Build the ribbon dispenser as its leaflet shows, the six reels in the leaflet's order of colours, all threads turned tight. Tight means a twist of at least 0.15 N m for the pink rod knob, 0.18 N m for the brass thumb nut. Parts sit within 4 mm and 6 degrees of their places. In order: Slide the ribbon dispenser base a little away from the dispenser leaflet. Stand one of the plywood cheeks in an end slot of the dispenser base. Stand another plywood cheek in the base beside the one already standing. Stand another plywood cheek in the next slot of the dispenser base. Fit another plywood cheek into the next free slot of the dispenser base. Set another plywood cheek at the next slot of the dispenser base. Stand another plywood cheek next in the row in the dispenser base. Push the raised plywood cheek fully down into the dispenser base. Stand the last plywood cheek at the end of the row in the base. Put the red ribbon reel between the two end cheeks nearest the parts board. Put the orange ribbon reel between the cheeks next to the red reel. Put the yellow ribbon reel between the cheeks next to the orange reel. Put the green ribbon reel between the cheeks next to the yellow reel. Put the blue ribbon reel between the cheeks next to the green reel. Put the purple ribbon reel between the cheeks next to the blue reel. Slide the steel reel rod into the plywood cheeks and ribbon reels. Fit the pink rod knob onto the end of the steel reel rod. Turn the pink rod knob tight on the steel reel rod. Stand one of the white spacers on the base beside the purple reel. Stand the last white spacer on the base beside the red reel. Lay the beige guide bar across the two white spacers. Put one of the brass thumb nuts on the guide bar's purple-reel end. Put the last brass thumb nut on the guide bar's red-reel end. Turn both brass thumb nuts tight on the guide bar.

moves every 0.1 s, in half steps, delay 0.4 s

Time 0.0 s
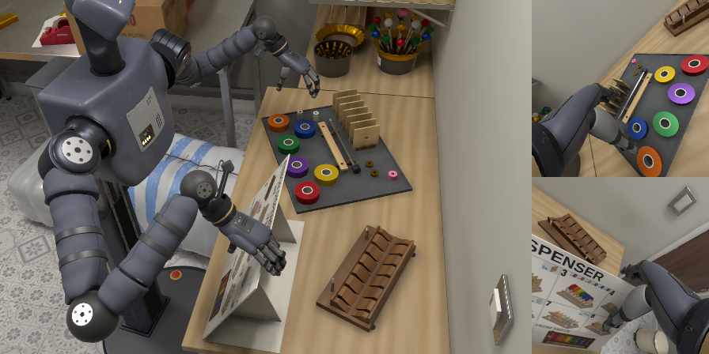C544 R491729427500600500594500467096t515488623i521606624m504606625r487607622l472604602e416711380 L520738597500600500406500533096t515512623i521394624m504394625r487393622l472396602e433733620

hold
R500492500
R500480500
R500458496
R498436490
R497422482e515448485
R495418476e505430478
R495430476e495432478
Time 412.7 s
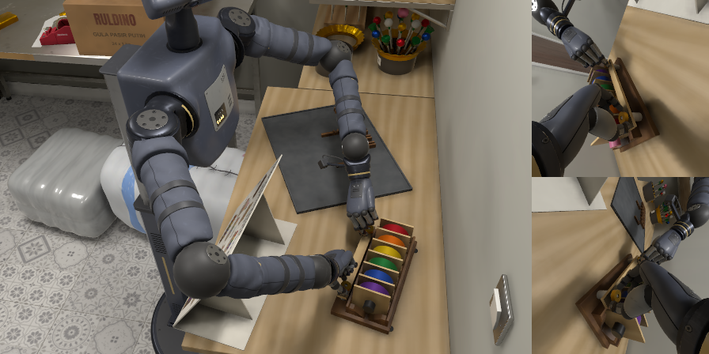C544 R542771436545589498502501600016t515523624i516565625m506544570r491540561l479539555e472676379 L563771481541590487531499595014t515472624i515430626m507457570r491460561l479460555e548702586

R498500506500514500500m500500497r500500497 L502500504499516497500t501485495i502515495m500500497r500500497l501500497
R497498508500538500500m500500497r500500497l501501498 L500500507501546498500t502479493i504522493
R497498508500556500500m500500497l501501498e477478487 L502498508500560500500i504521492m500500497r500500497
R499500509500564500500m500500497r500500497l500500498e494464491 L500498507500562500500i504522492m500500497r500500497l501500497
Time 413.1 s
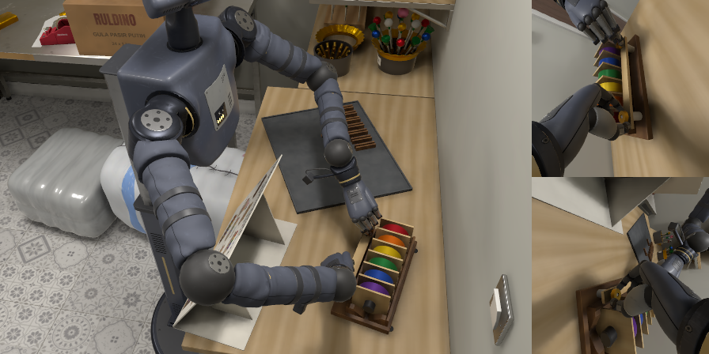C544 R543771435542589515465500594009t516529624i516563625m506543571r490540563l478539557e473683381 L563771481543590504492500600012t515472625i515433626m507457574r490460566l478461560e538718583

R500500510500564500500m500500497r500501497l500500498e528440502 L501498506499556502500i502521492m500500497
R499498512503558499500e564416520 L501498506499544502500t501481493m500500497r500500497e526454498
R500498507501546498500t504524492i501482493m500501497r500501498l500501498e570422529 L504498505499528502500i501519493m500500497r500499497l500500498e523456491
R498498503500526500500
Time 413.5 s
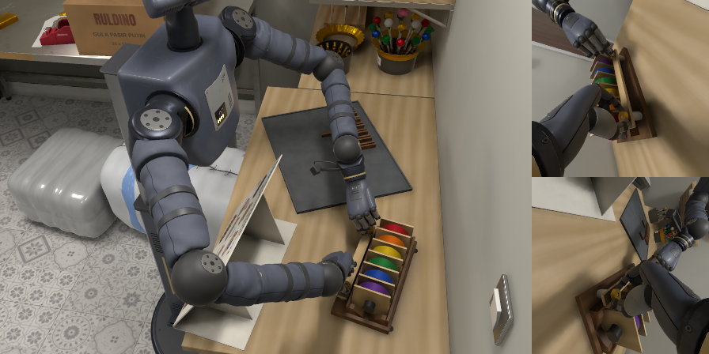C544 R543771436544590502495501600009t514529624i517562625m506543567r490540560l479540554e470681379 L563771481543590490523500597006t516468623i517436625m507457571r490460563l479461557e543711586

L502498501500504500500m500500497r500499497l500499498
Rt506525492i503483494m500501499r500501499l500501499
hold
R500498500t504515496i502489497 L503498499t501488496i502513496
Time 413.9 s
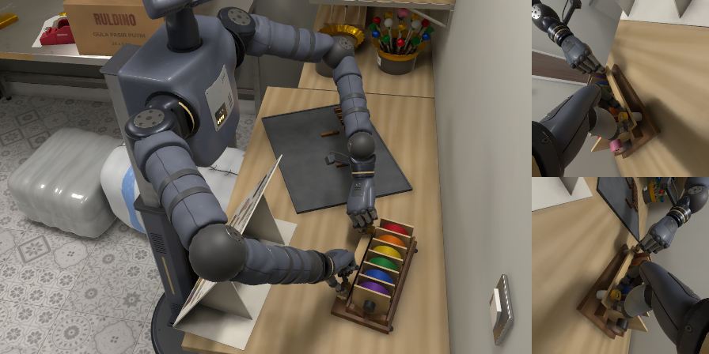C544 R543771436542590486531500595010t514528624i516560624m506544564r490541557l479541552e479668382 L563771482538590479549500587006t516468623i515437625m507457567r490460559l479461554e550699585

R499498502500498500500t499502499i500497499m500499500r500499500l500499500 Lt500498500i500502500m500500501r500500501
R499500502500490500500t499498500i500500499r500499501l500499501 L504500498498494499500t500501500i500499500
R499500502500474500500t499497500i500502500 L502500497498484499500t500502500i500498500
R499500497498454499500t500497500i500503500 L501500498500472500500t500503500i500497500
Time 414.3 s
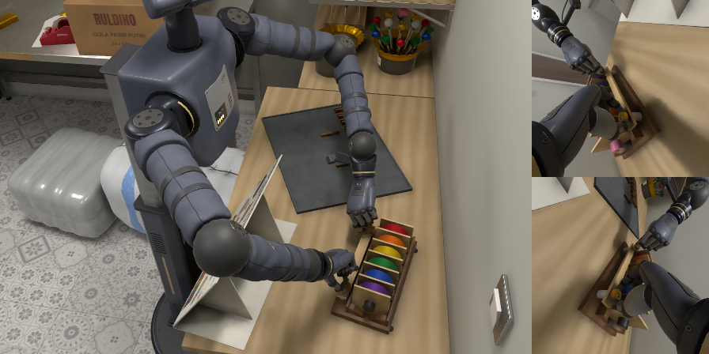C544 R543771436542590486533500594010t515529624i516562625m506545563r490542556l478542551e481666383 L563771482538590479550500587006t516468623i515437625m507457564r490459557l479460552e551697585

R500500490498436499500t500497499i500505500m500500502r500500501l501500501e447578485 L499500494502458501500t500503500i500497500
R502500487500428500500t501504500i500500501m500499512r500500509l501498508 L499502494501446498500t499495499i501506498m499500508r500500508l500501507
R503498495502432501500t501510499i500496500m500499510r500500508l501498507 L501500496499442497500t500486497i502516496m499500506r500500505l500501505
R501498498500446500500t501503500i500501501m500500508r499500507 L501500498498452499500t501478493i503523493m500499501r500499501l500500501
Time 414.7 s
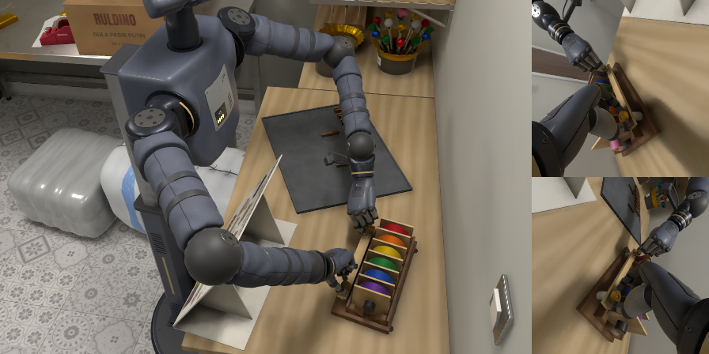C544 R542771437543590491520500598015t514524625i516563625m507544563r490541557l478541552e477670381 L563771482539590481543500590010t516470624i515434625m507457565r490459558l479460552e550698585

R500498500500472500500t500502500i499498500 L503498499498474499500t502481494i503520494m500500497r500500497
R501500503500498500500t500509498i501491498m500501500r500500499l500501500 L502500501501500498500t501488497i502513497r500500497
R499500504500520500500t501518495i502482494m500500497r500500497l500500498 L499500504501530498500i502514496m500500497r500500497l501499498
R498500506500536500500t502524492i504479492l501500497e487482491 L500500507500550500500t501485495i502516495m500500497l501499498
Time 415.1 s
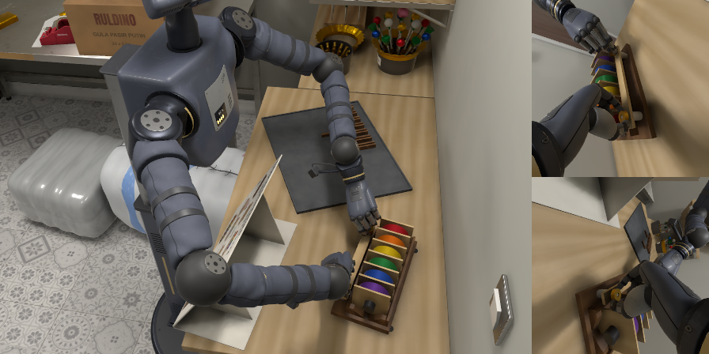C544 R543771435543589512472500596012t515527625i516564625m507543573r491540565l479539559e472682380 L563771481543590497507500600008t515469624i516435625m506457571r490459563l479461557e543712585

R498500506500546500500m500500497r500500497l501500497 L503500507500558500500t501483494i502518494m500500497r500499497l500499498
R498498506500552500500t503525492m500500497r500500497l501501497 L503500507499558502500t501481493i503520493m500499497l500499498
R498500506502556501500t504524492m500500497 L504500505499552502500t500481493i503520492
R499502509502556501500m500500497r500500497l500500498 L507500505500544500500t500480493i504521492r499499499l500499499
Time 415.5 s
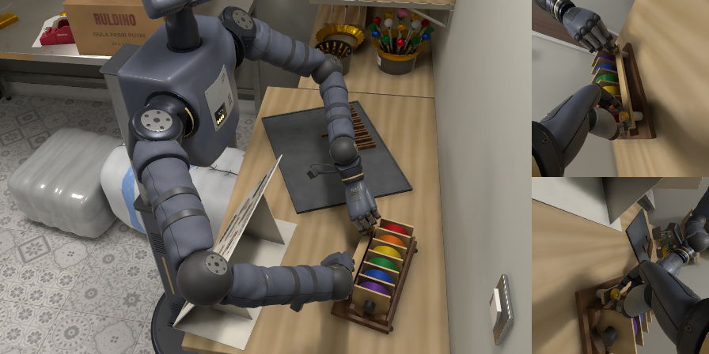C544 R543771436544589511474500597010t514527624i515561625m507544572r490540564l479539558e472683380 L563771481544590494514500599008t516469624i516435625m506457567r490459559l479460554e542713585

R499500509503546499500i502480492m500500497l500500498 L506498502500536500500m500499499r499499499
R498498506502534501500t504517495i501486495e557440522 L506498502500526500500t500486496i502514496
R498500503499520502500t501505499i500496499m500500501r500500501l500500501 L504500501497514501500t500496499i500504499r501500500
R499500502497504501500t500499500i501501500m500500502 L503500499498502499500t500501500i499499500m500501501r501501501l500501500
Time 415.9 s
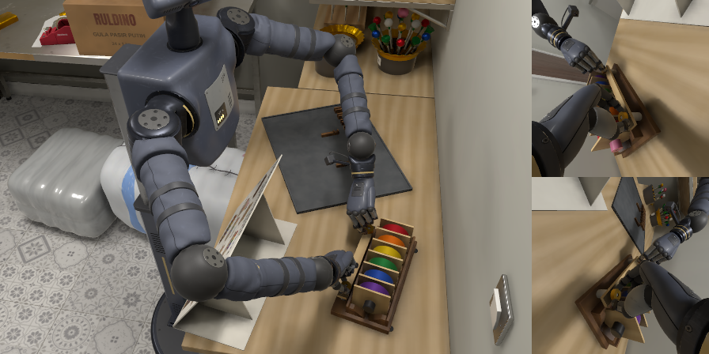C544 R543771436544589494512500599009t513528624i517561625m507544568r490540561l479540555e471678379 L563771482538590478551500586006t517467623i516437625m506456563r490458557l479459552e551697584

R497500501500486500500t500498500i501503500 L501500498500490500500t500502500i499498500
R497500498500472500500t500498500i501504500 L501500496500480500500t499504500i499498500
R499500494500458500500t500498499i500506500m500500501r500500501e441566477 L498500496500468500500e499504504
R500500493500448500500t502498499i499505500m500500503r500500502l500500502 L496500495500460500500t500503500i500499500
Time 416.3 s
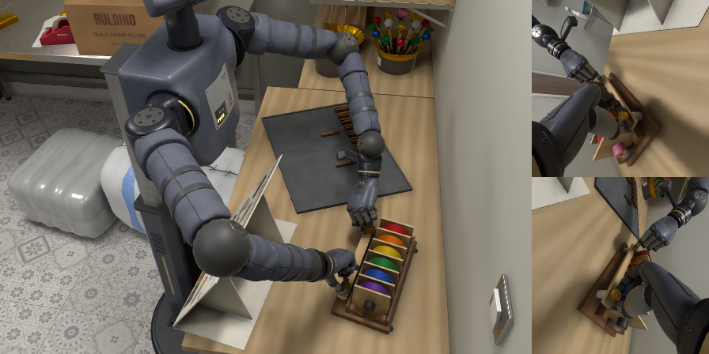C544 R543771436542589485532500595011t513526624i516561625m507544567r490540560l479540554e481666383 L564771482534590472563500578008t518468624i517435625m506455563r490458556l478458551e552694583

R500500493500444500500t502499500i499504501m500500504l501499502 L497500498500452500500t500501500e465570520
R501498496500446500500t502504501i498499501m499500505r500500505l500499504 L499498497500444500500t498499501i500503500m500501511r499501509l501502508
R501498498500452500500t501508500i499497500 L501500498500440500500t498502501i500504500
R501500498500458500500t501506500i500494500e524510511 L503500495498444499500i499504500
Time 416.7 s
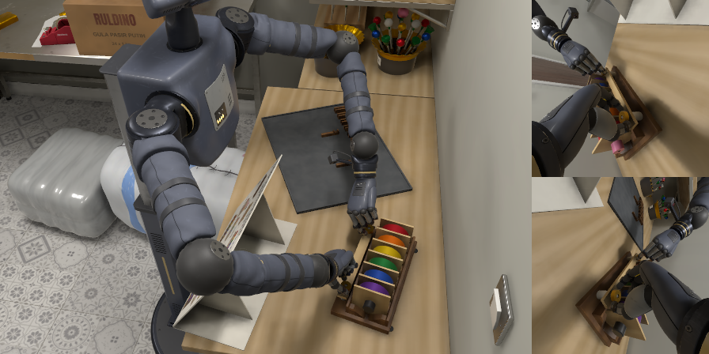C544 R543771436544590496509500600017t513523624i517566625m507544569r490540561l479540555e474674380 L563771481538590479549500587012t517471624i516433625m506456564r491459557l478459551e552693583

R501500498500474500500t500503499i500497499m500500501 L502500497499462497500t500497499i500503499m500499502r500500502
R501500503500494500500t501509498i501492498m500500499r500500499l501501500 L502500501501488498500t500489497i501509497m500499498r500500499l500500499
R499500504499514502500t501516495i502485495m500500497r500500497l501501498 L502500504501520498500t501481495i502516495m500500497r500500497l500500497
R498500506499530502500t502523493i503480493 L501500506500544500500t501485495m500500497l501500497
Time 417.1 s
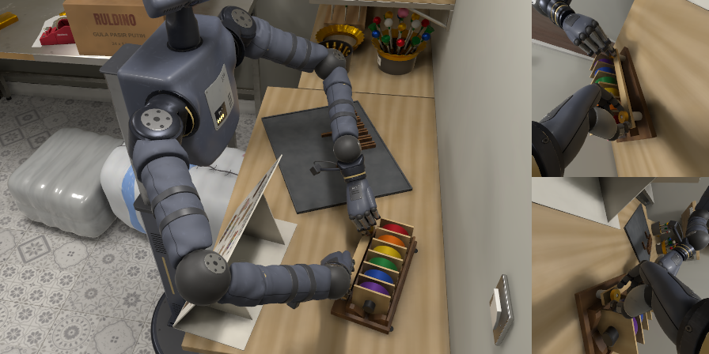C544 R543771436543589512472501596014t515526625i515566626m506543574r490540566l478539559e471683380 L563771481543590495511500599012t516473625i516434626m506457573r490460565l479461558e544709585

R500498507500542500500m500500497r500500497l501500497 L500500507500554500500t500485496i502516495m500500497r500500497
R500498507501550498500t502523493i503482493m500500497r500500497e485476490 L503500507500558500500t500482494i503519493m500500497r500500497l501499498
R501500506501554498500t502524492m500500497r500500497l500500498 L504500505499554502500t501482494i504521492m500500497l501499498
R503500507500556500500t502519494i501487495m500500497r500500497l500500498 L505500506499546502500t502481493m500500497r500500497l500500498
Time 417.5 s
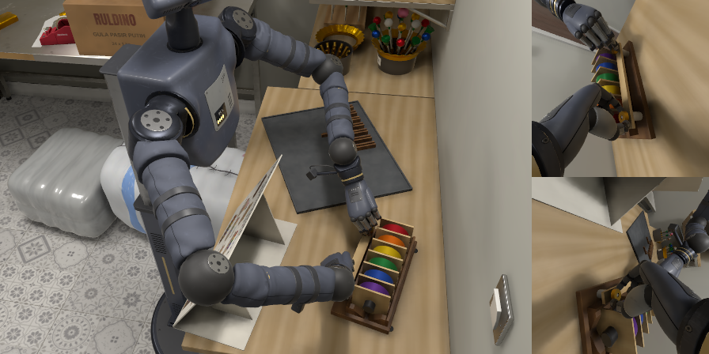C544 R542771435543590512471501596010t515528624i516562625m506543572r490540564l479539558e473683381 L563771481544590496510499599008t516469624i515436625m507457572r490460564l479461557e542712584

R502500508502550501500t502514496i500491497m500500497r500500497l500500498 L505498503500538500500t502479493i504521493m500500497l500500498
R503498507503540499500t503512497i500493498m500500497l500501498e562436523 L505500503500530500500m500500497r500499497l500500498
R502498501500526500500t503515496i501491497m500500497r500501497l500501498 L503500502499520502500
Rt503518495i501489496m500500497l500501498 Li502521492m500500497r500499498l500499498
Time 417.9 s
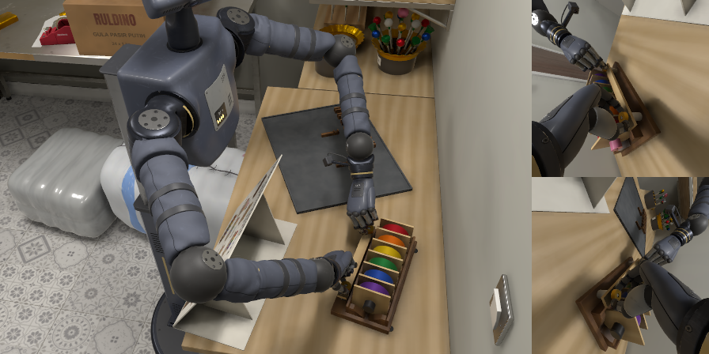C544 R542771436544589496508500600009t514528624i517561625m506543568r491540561l479539555e470678379 L563771482538590480548500588007t516469624i516437625m507456568r490460561l479460555e551697584

Rt503519494i502486495m500501498
Rt502512497i501492498r499501499l500501499 L500500500m500499498r500499498
Rt502510497i501493498m500501499l500501499
Rt502509498r499501499
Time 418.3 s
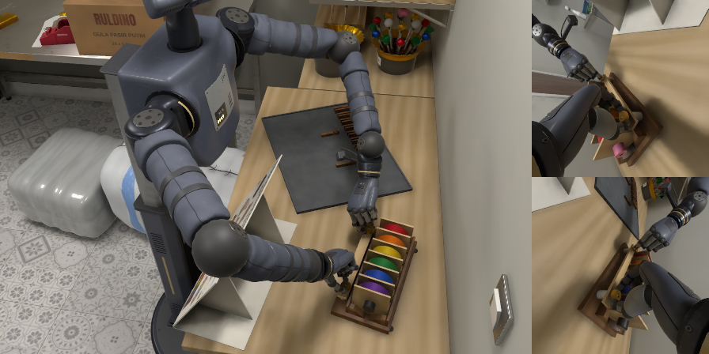C544 R542771436542590486533500595010t515528624i516562625m506544565r491540558l479540553e481666383 L564771482534590472563500577007t517468624i517437625m507456565r490459558l479460552e553693582

Rr500502499
R502500501 L502500501
hold
hold
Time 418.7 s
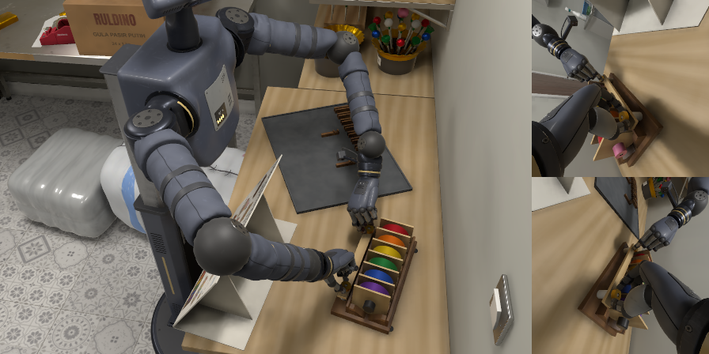C544 R542771436542590486533500595010t515528624i515562625m506545563r490541557l478542551e482665383 L564771482534590472563500577007t516468624i517437625m507455563r490458556l478459551e553693582

R503500499t501507498i501495498 Lt501486496i501515495r500499500l500499500
R504500501500498500500t500502500i500498500 Lt500496499i500505499r500499500l500499500
R503500499500490500500t500499500i500501500 L503500499501492498500t500501500i500499500r500501500l500501500e506486495
R503500499500480500500t500498500i500502500 L503500499501484498500t500502500i501498500r500501500l500501500e509476494
R502500497500470500500t500497500i500504500 L501500498500480500500t500503500i501497500
R502500494500462500500i500504500e449560482 L498500499500476500500t500505500i500497500m500500501
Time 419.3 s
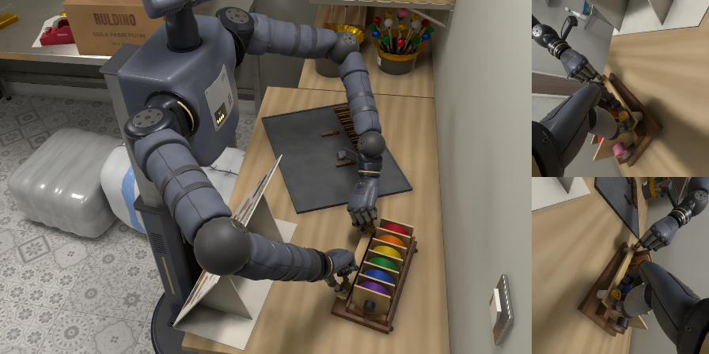C544 R543771436542590486532500595011t516528624i516562625m506545563r490543556l478542551e482665383 L564771482533590472563500577008t516469624i517436625m507455563r490458556l478459551e553693582

R500500493500456500500t499498499 L497502498500470500500t499505500i498496500m500501505r500501502l500500503e488528514
R499500497501452498500t499499499i500503500m500499504r500499502l500499501 L497500498499462502500m500501506r500501506l501501503
R499500497500452500500t499500500m500498507r500498506l500498505 L498502499500452500500t499502500i498499499m500500506r500501505l501501506
R499500497500456500500t499505500i499498500m500499511r500498510l501498509 L501498496499448497500t499496500i499505499m500500508r499500508l501501507
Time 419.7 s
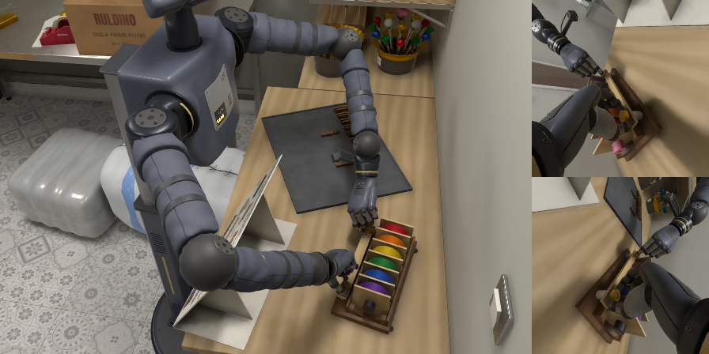C544 R543771436544590493516500599016t516524625i516565625m506545563r490543556l478542551e475672380 L564771482537590477554500584012t516471624i518432626m507455563r490459556l478460551e554690582

R501500498500462500500t499510501 L501498496498446499500i499505500
R501500498500470500500t500505500e520502509 L501498496500452500500
R500500500500484500500t500499500i500496500l500500501 L502500497501472498500t500497500i500498500r500500501
R501500503499498502500 L503500499499494497500t500497501
